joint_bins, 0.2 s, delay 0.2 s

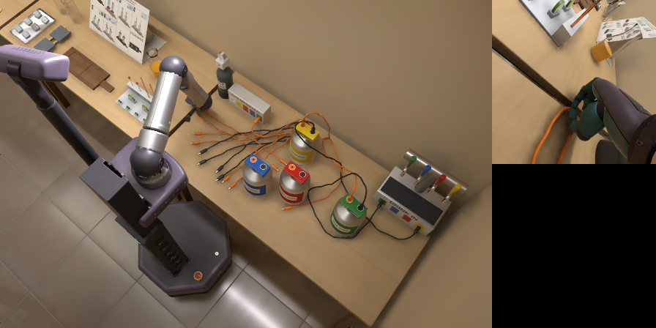R joints -24 74 -7 91 -70 -38 5, 509 249 789, 24 0 -97, 2 100 1, 0, tips 18 35 107, 19 50 108, 6 45 63, -10 42 56, -22 42 51. Torso joints 815. Base. Camera -188 -727 2588, 31 30 -91, 63 -77 -4

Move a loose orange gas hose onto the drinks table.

122 123 132 125 133 137 134 1 128 126 129 128 130 129 128 128 128 128 128 128 128 128 128 128 128 128 128
